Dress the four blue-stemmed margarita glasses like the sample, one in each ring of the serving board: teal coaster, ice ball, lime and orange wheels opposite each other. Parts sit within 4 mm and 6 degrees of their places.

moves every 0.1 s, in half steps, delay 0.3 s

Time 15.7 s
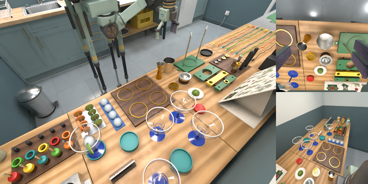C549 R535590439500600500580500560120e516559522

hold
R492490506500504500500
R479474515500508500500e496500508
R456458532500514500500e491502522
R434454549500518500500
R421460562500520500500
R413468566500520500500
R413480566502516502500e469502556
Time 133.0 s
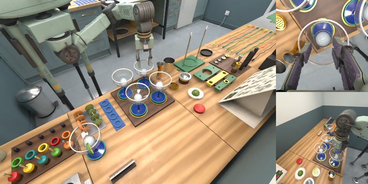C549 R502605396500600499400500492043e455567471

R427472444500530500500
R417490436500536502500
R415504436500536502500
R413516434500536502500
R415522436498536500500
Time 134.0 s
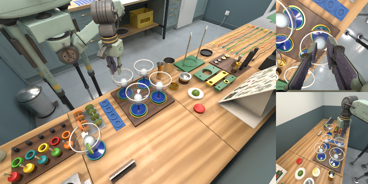C549 R466598368500600500409500542021e462560457

R421544440500534502500
R425554442500532502500e536526416
R429562444498530500500e539546410
R437572451498526500500e532544418
R450578462498520502500e519532435
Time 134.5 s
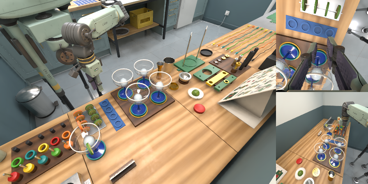C549 R445608352500600501426500568021e469559440

R467572476500514502500e514526457
R483558489e509522478
R496532496498502500500e506516494
R500510500
hold
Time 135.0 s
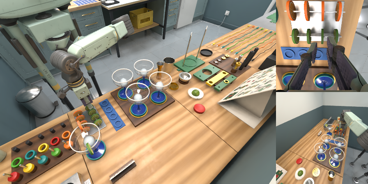C549 R432627341500600501441499580021e476567420

hold
R500508500
R498518502
R498528502
R500530500
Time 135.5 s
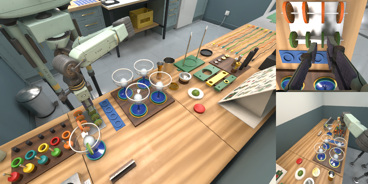C549 R432630341500600500441500581021e477569420

R500528500
R498522500
hold
R500502500
hold
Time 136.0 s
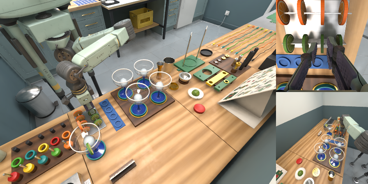C549 R432636341500600500441500581021e478572419

hold
R500500500500500500486
hold
hold
hold
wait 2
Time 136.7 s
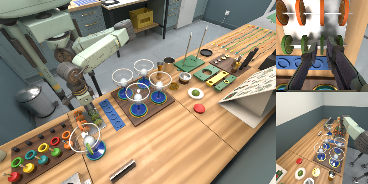C549 R431637341500600500441500581017e478573419

hold
R500498500
R500488500
R502474500
R502456502
R500440502
R503426516500494500500
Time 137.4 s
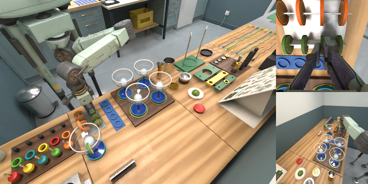C549 R431637341500600500441500581006e478572419

R508418536500488502500
R519418557500480500500
R526426573500476500500
R532436582502472500500
R542442586502470502500
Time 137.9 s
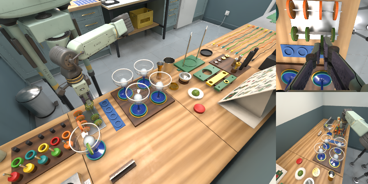C549 R432620345500600500438500578006e475566425

R550448584502470502500
R560452579502468500500
R570454577502466500500
R578456572502466500500e448490577
R585462564502466500500e441474567
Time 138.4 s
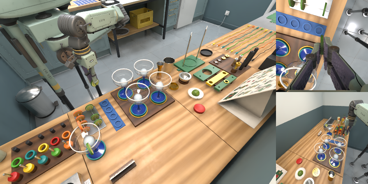C549 R440605363499600499422500563006e467564450

R589468556502466500500e452478548
R590482545502468500500
R586500536502472498500
R565518523502478498500
R539532512500486498500
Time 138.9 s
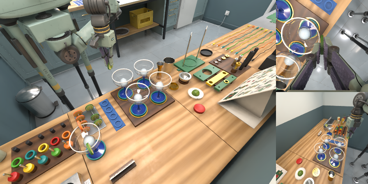C549 R461592383499600499406499534006e455562468

R520532505
R508518502
hold
hold
hold
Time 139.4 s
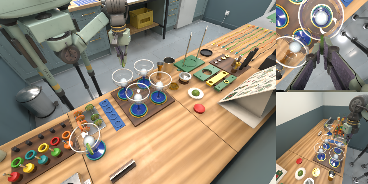C549 R475596389499600500402500518006e454565472

R498504500502498500500
R498508500
R498512500
R500512502
R500512502
R500510500
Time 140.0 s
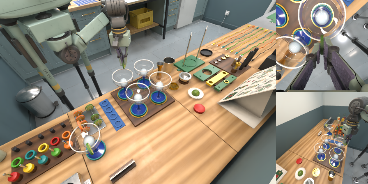C549 R475598389500600500402500517006e454565472

R500510500
R500510500
R500510500
R500512500
R500512500
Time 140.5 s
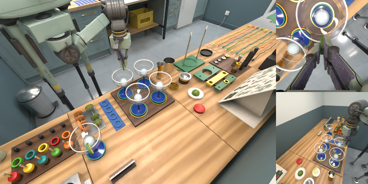C549 R475601389500600500402500517006e454567472

R500512500
R500510500
R500510500
hold
hold
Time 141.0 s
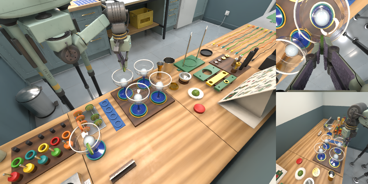C549 R475604389500600500402500517006e454568473

hold
R500500500500500500515
hold
hold
hold
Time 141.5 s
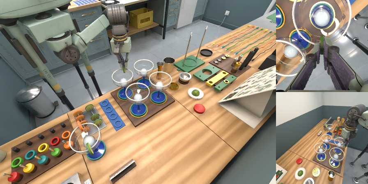C549 R475605389500600500402500517006e454569473

hold
hold
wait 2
R498476498
R496450496500502500500
R485430489500506500500
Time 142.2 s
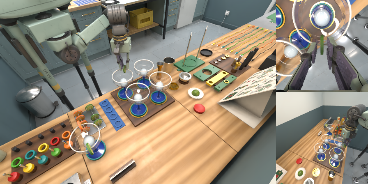C549 R475605389500600500402500517021e454569473

R475430481500512500500
R460452468500518500500
R448482459500522500500
R433518447500528500500
R425542440500532500500e528500461
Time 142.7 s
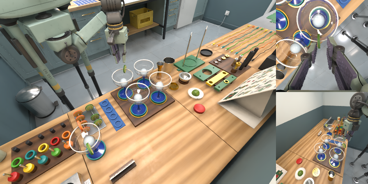C549 R472591386500600500403500523021e454563470

R425556438500534502500e532502454
R423558438500534502500
R421560438498536502500
R425560440498534500500
R425564440498534500500
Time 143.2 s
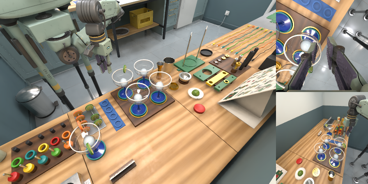C549 R454599372500600501413500549021e460560460

R427568440498532502500
R431574443498530502500e539528406
R437576451498526502500e539548404
R454572464498520500500e530546426
R475558479498512500500
